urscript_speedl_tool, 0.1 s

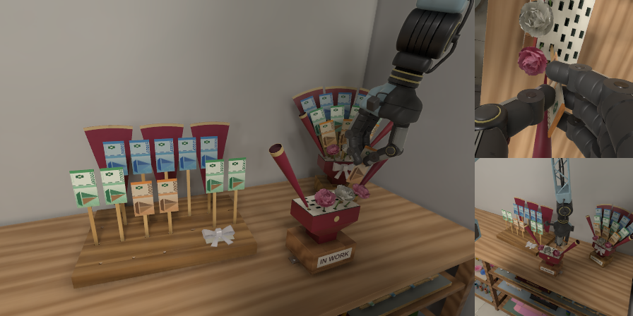R 322 197 598, -17 97 16, -54 -22 81, 0, tips 0 -9 175, 30 0 175, 0 10 178, -30 6 177. Base. Camera 490, 1 33 94, 100 -3 0

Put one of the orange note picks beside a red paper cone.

speedl(in_tool([0.004, -0.005, 0.020, 0.00, 0.00, 0.00]), a=5)
rq_move(255)
set_thumb([0.000, 0.000, 0.000])
set_index([0.000, 0.000, 0.000])
set_middle([0.000, 0.000, 0.000])
set_ring([0.000, 0.000, 0.000])
set_base([0.000, 0.000, 0.00])
